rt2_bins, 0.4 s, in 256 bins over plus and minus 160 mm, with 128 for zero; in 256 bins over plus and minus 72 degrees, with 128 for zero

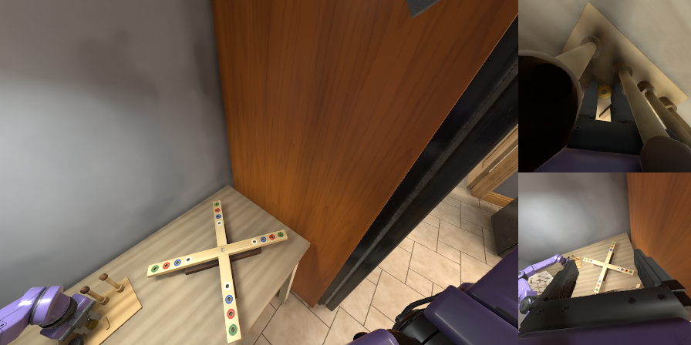R 344 -275 1607, 67 42 -61, 43 -89 -15, 94. L 425 461 822, 0 -1 -100, 85 -53 0, 24. Base. Camera 132 -26 1566, 74 -24 -63, -31 -95 0

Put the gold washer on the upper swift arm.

0 128 128 128 128 128 128 0 128 128 157 128 128 128 255 128 128 128
